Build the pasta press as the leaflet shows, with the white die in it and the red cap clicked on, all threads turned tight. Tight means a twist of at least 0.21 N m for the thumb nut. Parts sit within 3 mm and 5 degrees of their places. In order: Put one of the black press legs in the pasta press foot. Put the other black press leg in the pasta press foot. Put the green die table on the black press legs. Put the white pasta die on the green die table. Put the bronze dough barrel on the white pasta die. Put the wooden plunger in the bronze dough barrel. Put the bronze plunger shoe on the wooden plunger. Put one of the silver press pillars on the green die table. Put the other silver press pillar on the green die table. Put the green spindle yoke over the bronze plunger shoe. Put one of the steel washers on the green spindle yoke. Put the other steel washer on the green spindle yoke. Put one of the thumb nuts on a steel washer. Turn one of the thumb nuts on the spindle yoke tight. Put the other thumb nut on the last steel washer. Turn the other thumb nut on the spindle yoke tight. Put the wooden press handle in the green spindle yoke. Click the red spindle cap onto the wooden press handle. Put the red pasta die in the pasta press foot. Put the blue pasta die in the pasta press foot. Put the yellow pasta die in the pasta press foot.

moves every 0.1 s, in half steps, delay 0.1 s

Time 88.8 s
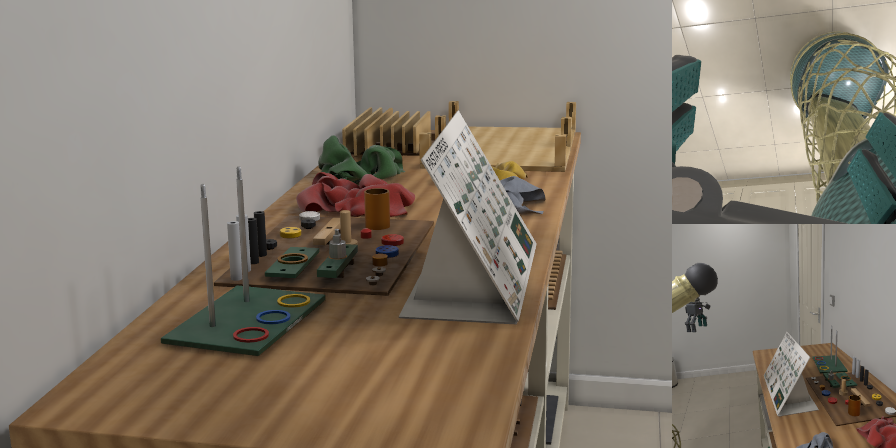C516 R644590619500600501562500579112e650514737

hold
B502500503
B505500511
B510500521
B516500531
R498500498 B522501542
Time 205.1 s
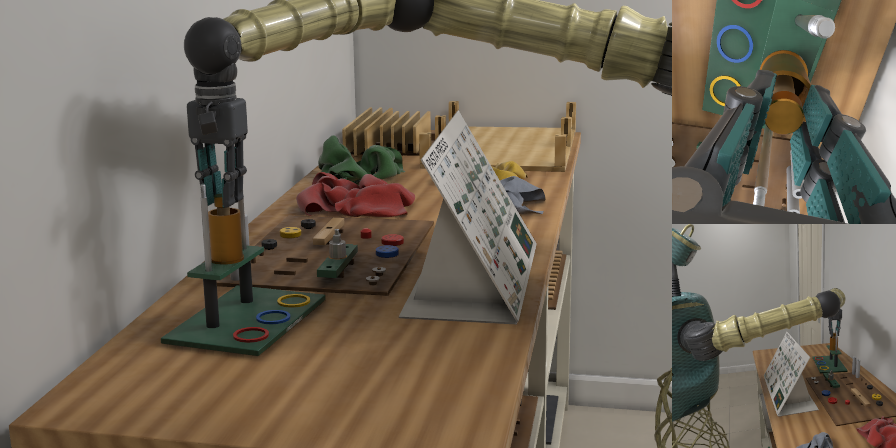C516 R450612676500600501408500539024e530546764

R502508499
R502508499
R499510498
R499508498
hold
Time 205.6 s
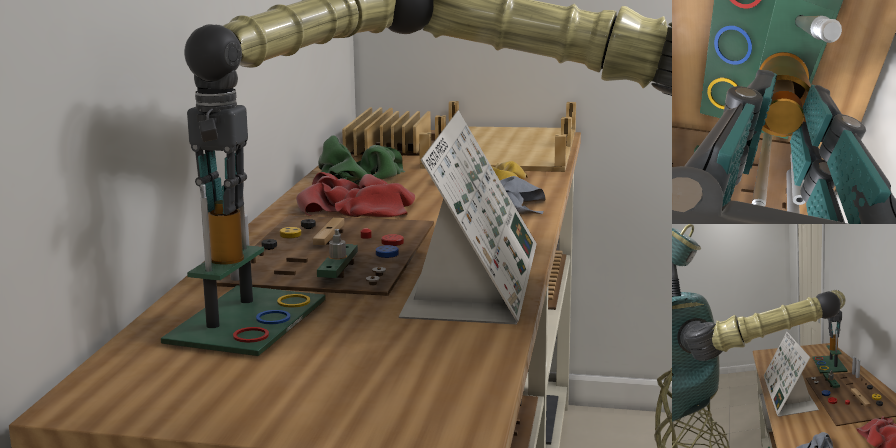C516 R450614676500600501408500539024e530547764

hold
hold
R502498499500500500511
hold
hold
hold
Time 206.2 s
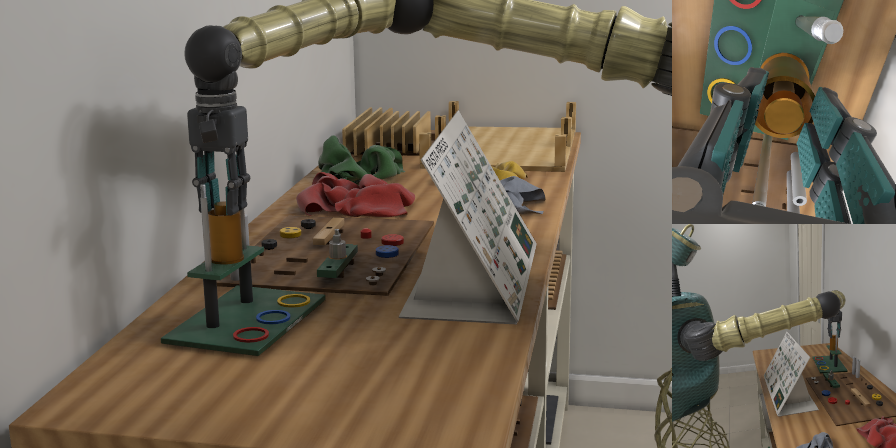C516 R450614676500600501408500539036e530547764

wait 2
R500474500e504496505
R501446502e505484502
R494420507e508470499
R486414519e508468499
R470434541
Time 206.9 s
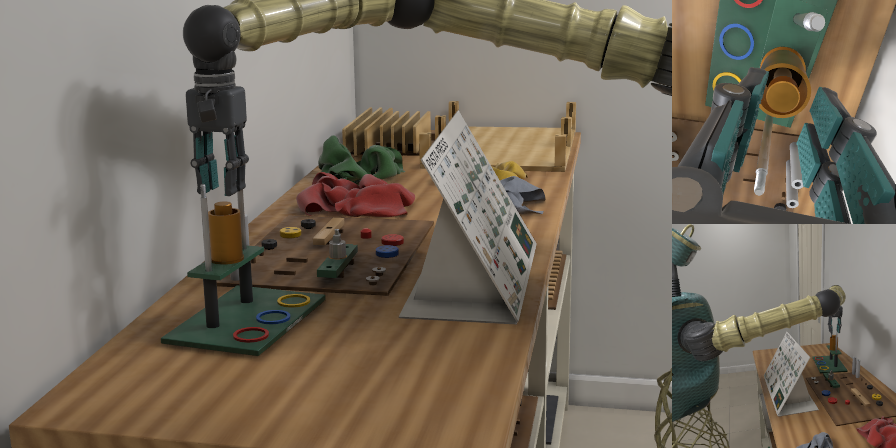C516 R449601677500600501408499539036e531542764

R459464566
R472506582e509508535
R491538585e514524557
R507556582e519530568
R518564575
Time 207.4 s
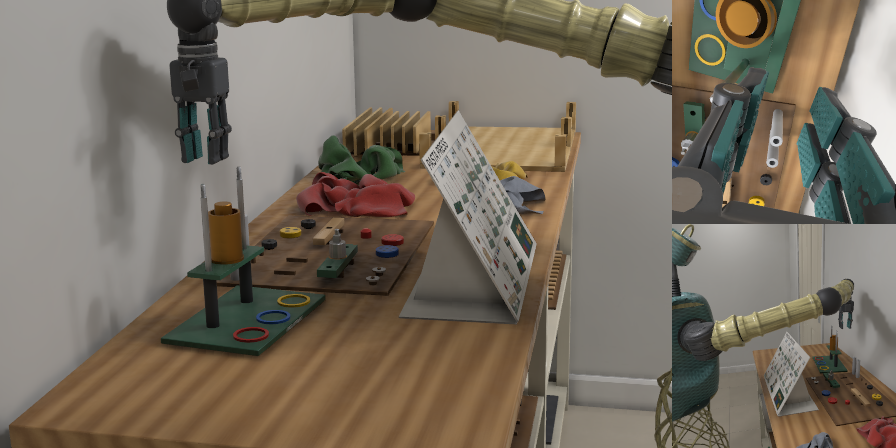C516 R442600696500600501408500539036e534544775

R522566571
R521566569
R522566571e528532564
R521566569e526536559
R516560552e522530545
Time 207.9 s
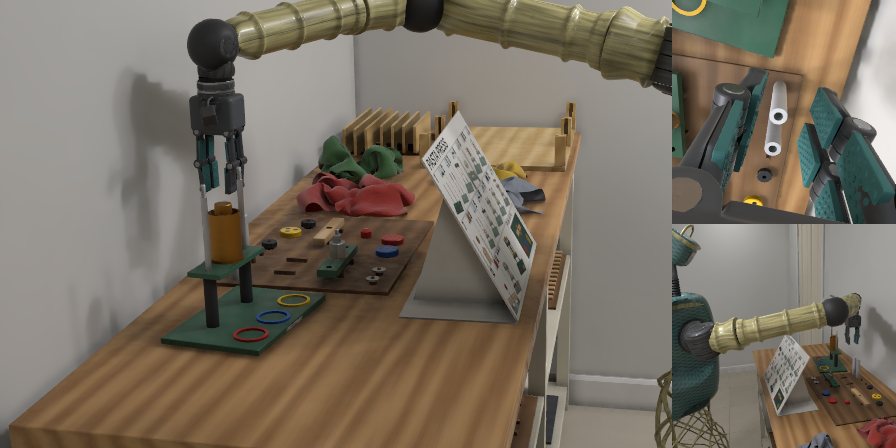C516 R447619716500600501408500539036e541552793

R511548530
R506532513500500500500
R503514503
R502504499
hold
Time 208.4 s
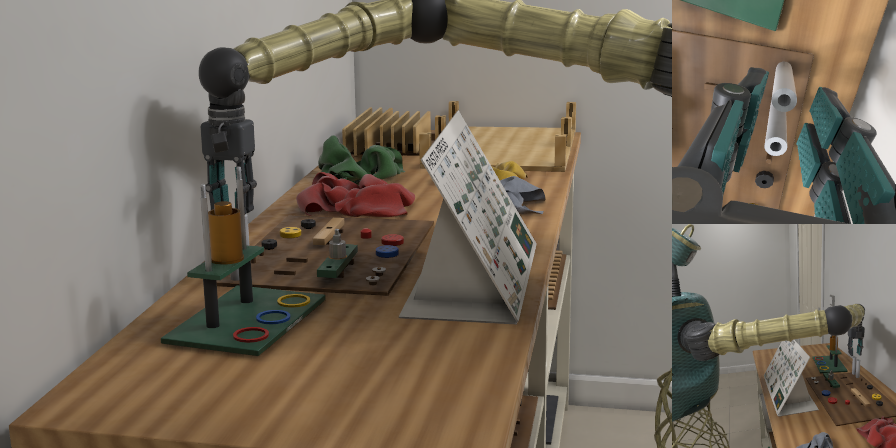C516 R449629723500600501408500539036e542555797

hold
hold
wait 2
R501498497
hold
R501498497
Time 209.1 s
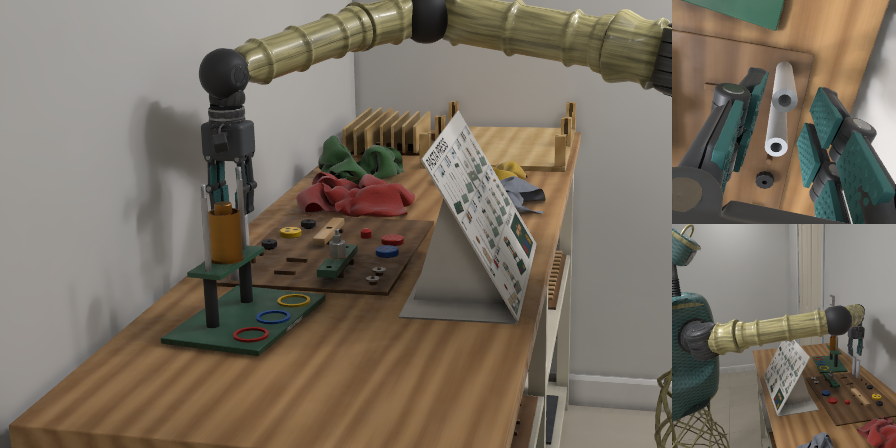C516 R449629723500600501408500539036e542555797

hold
hold
R500516500
R500532500
R499538498
R499532498
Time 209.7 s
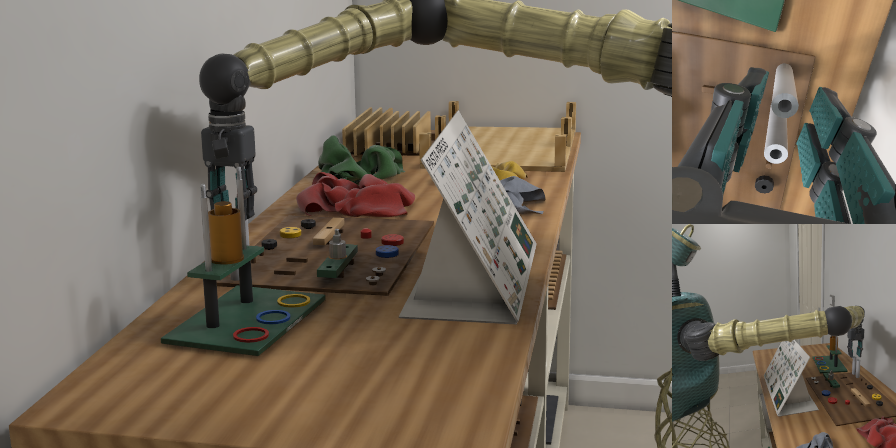C516 R449633723500600501408500539036e541557796

R500522500e498516501
R502512499
hold
hold
R500500500502500499473
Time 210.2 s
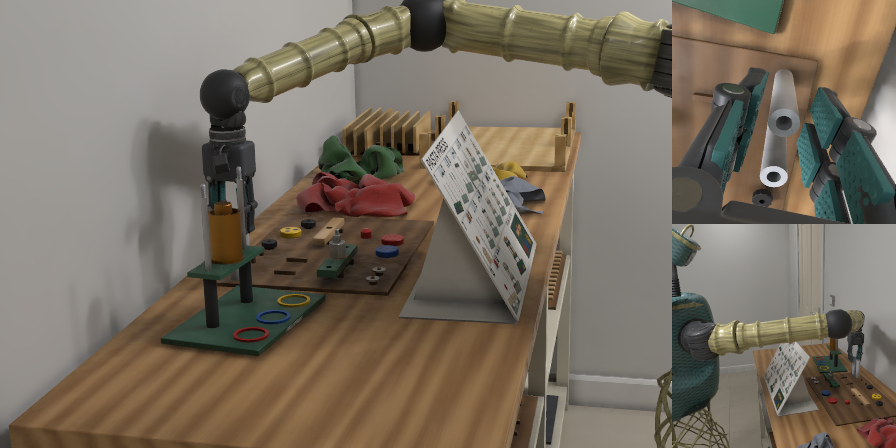C516 R449638723500600501408500539036e541559796

hold
hold
R501498497
hold
hold
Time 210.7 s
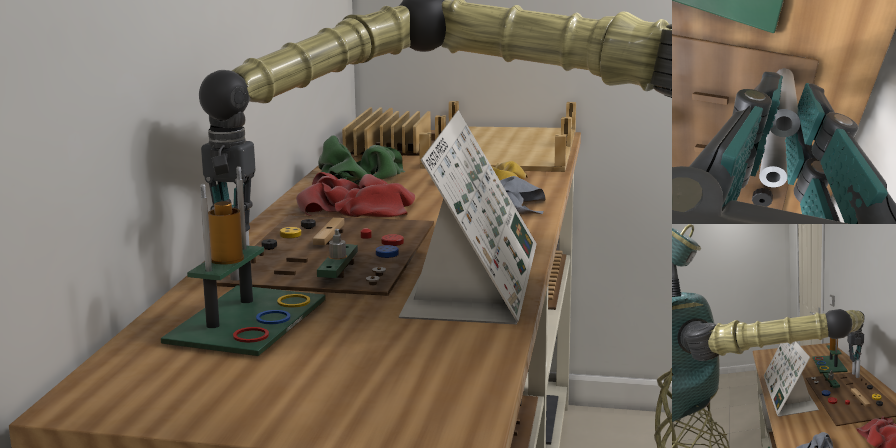C516 R449638722501600501408500539016e541559796

hold
R500480500
R501460497
R500432491e504474498
R500414480e501470493
R498410460e491464475
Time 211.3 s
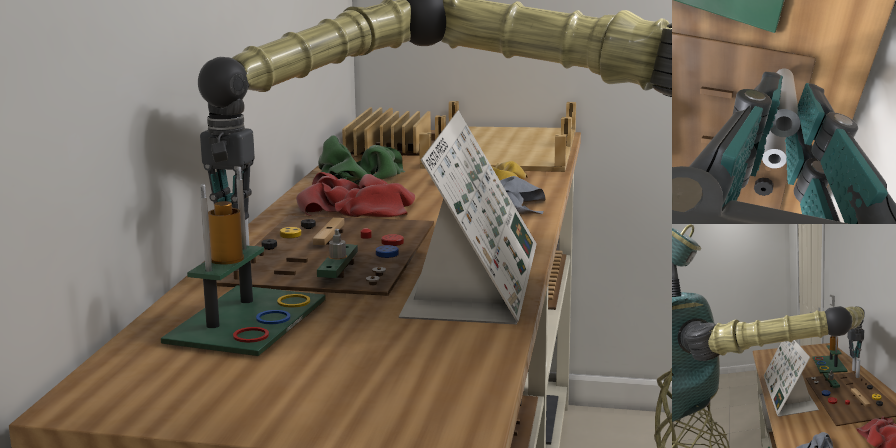C516 R448627721500600501408500539016e541554795

R493412440e484462459
R493414429e480462450
R495416428e482462449
R493418429e482462444
R492420427e483464442
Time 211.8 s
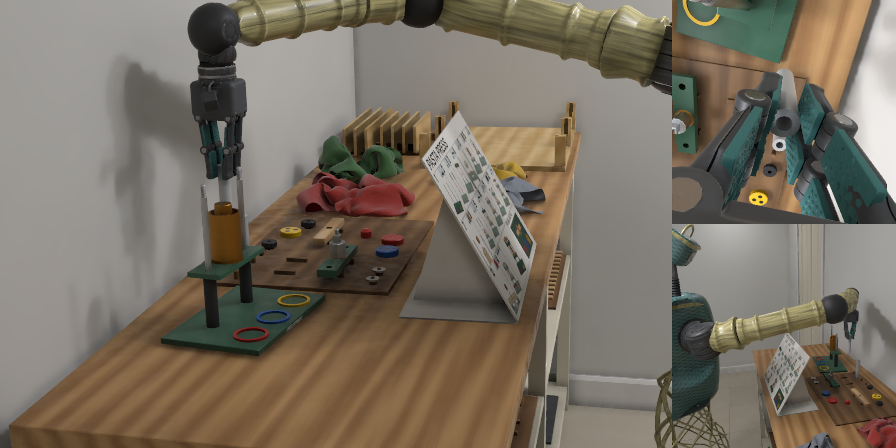C516 R447604705500600501408500539016e537543782

R492422423e484466437
R493426418e483466431
R492434412e482472425
R491440408
R492446406
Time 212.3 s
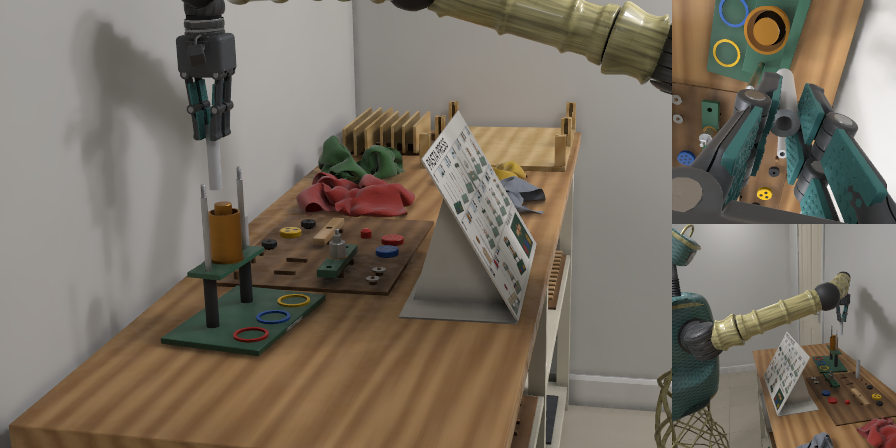C516 R446584683501600501408500539016e532535761

R492450407e487480414
R492466423
R493486440
R496500467
R500508489
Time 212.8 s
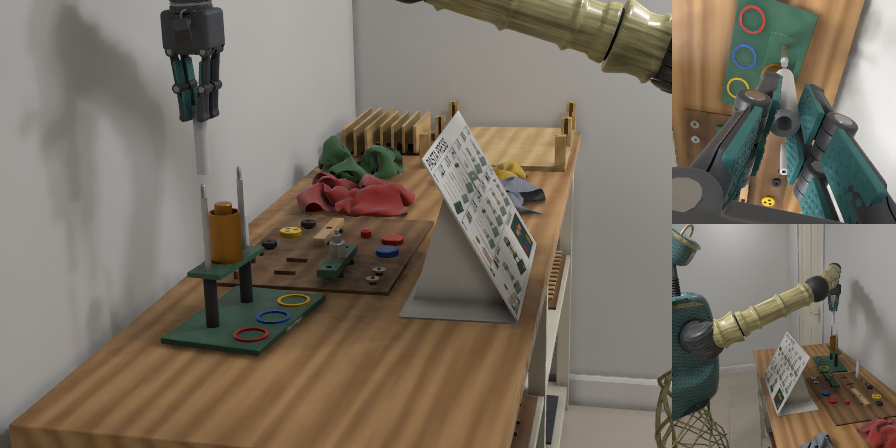C516 R444575662501600502408500539016e530531743

hold
hold
hold
hold
R500502500
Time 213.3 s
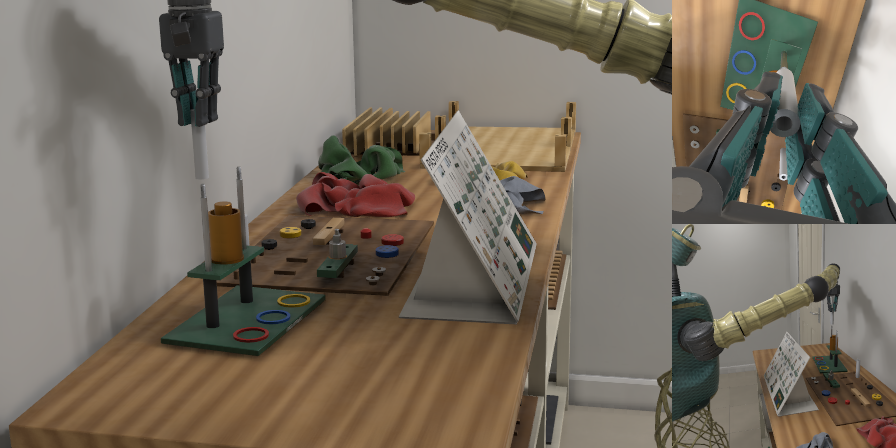C516 R444576662500600501408500539016e530532743

R501506502
R500510500498500501500
R502510499
R502510499
R502510499
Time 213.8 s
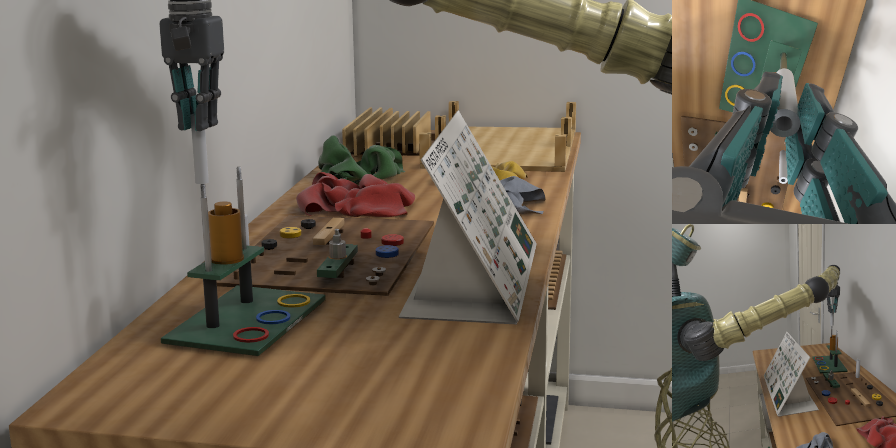C516 R444579662500600501408500539016e530533745

R501510497
R499508498
R500510500
R502510499e496510502
R502510499e496512502
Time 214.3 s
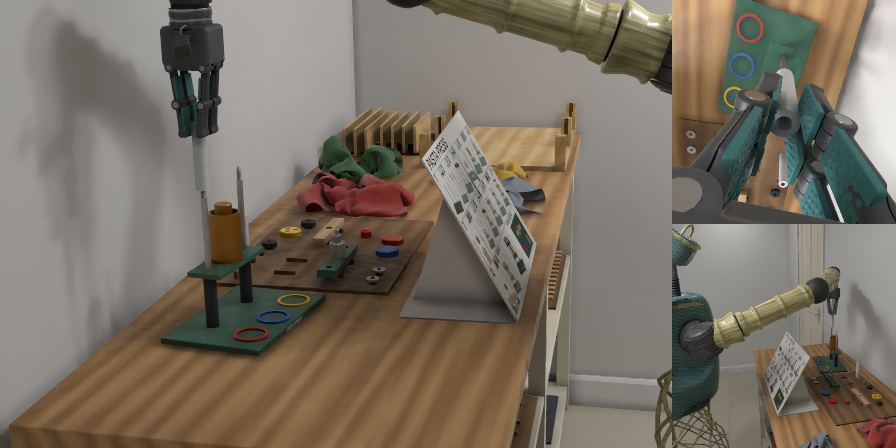C516 R444582662500600501408500539016e530534745

R500510500
R500510500
R502510499
R502506499
R500504500
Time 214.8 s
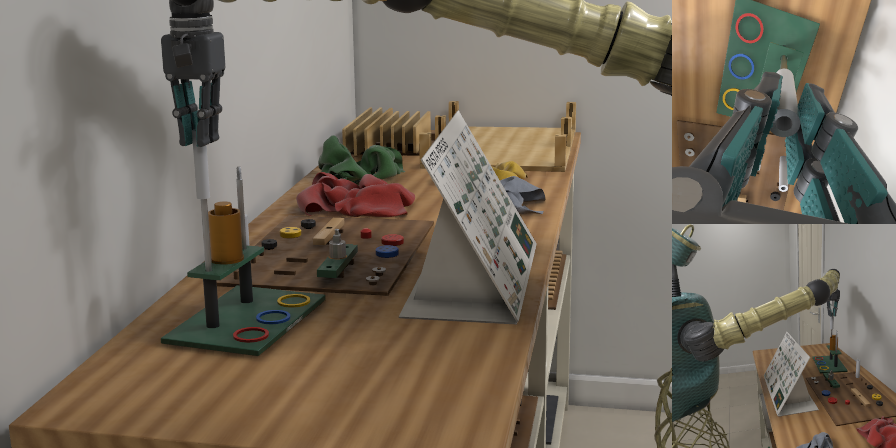C516 R444584662500600501408500539016e529536745

R500500500
hold
hold
R502520499
R500542500
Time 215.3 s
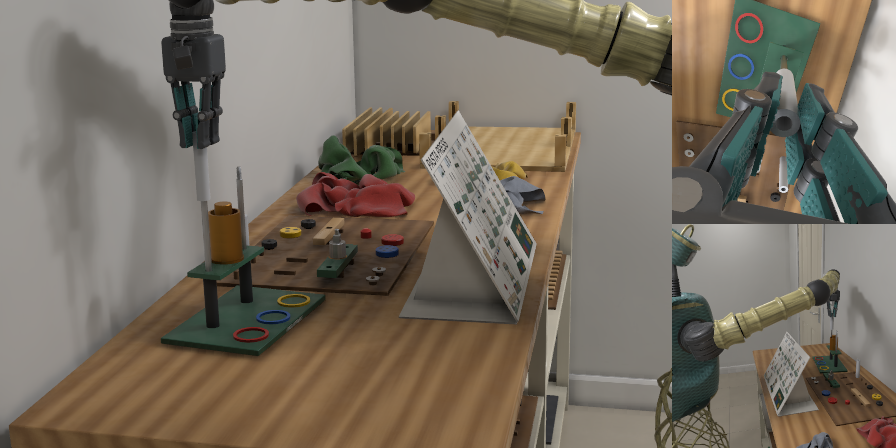C516 R444586662500600501408500539016e529536746

R499554498e492528508
R499554498
R502556499
R502556499
R502556499e491530504
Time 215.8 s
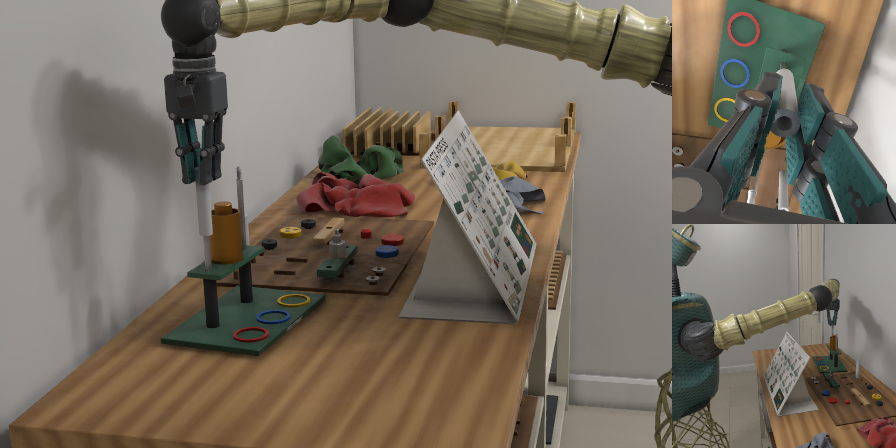C516 R444602662500600501408500539016e528543748

R502556499
R500544500
R500528500
R502518499
R501512497
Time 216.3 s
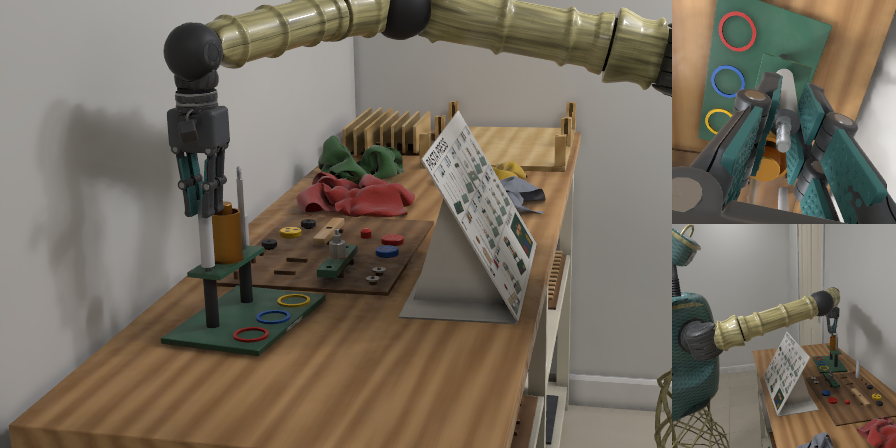C516 R444613662500600501408500539016e527548749

hold
R500500500
hold
R502498499
R502498499500500500512
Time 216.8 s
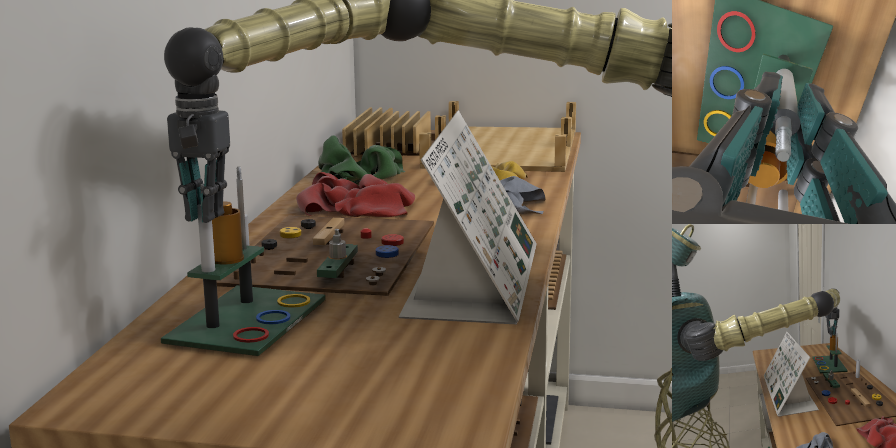C516 R444613662500600501408500539016e526548749

hold
hold
hold
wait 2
R499472498
R499442498e506478498
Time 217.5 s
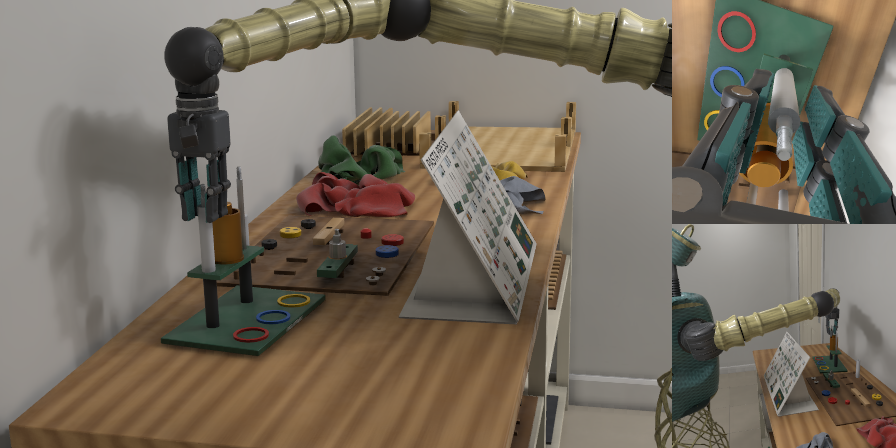C516 R444613662500600501408500539028e527547748

R502416499e507468495
R502410506e507466495
R497432534
R491470565502500499503
R487504591
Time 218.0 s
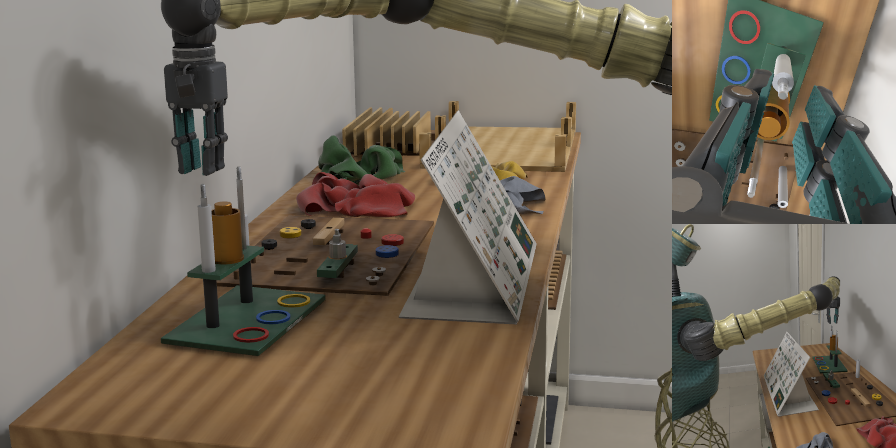C516 R443594667500600501408499539028e529539752

R488522597e512516567
R490532598e514524572
R494534596500500500503e515520570
R501536593e520518572
R509540592e523520573
